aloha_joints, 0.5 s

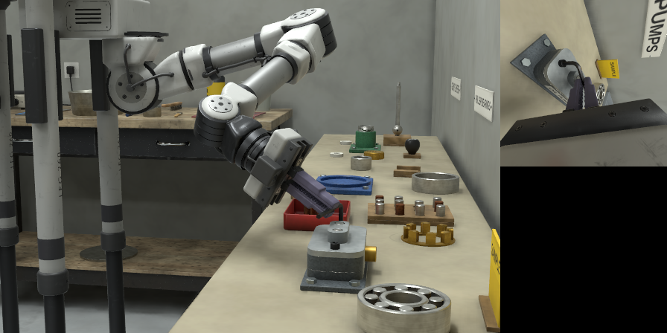R joints -7 108 106 126 -35 -82 -23, 657 -376 948, 80 -31 -51, 48 -17 86, 6. Torso joints 620. Base. Camera 738 -1409 1167, -18 97 -16, 98 18 0
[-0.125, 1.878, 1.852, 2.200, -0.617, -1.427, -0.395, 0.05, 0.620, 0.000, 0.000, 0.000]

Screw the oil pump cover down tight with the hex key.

[-0.068, 1.871, 1.827, 2.148, -0.694, -1.536, -0.417, 0.00, 0.620, 0.000, 0.000, 0.000]
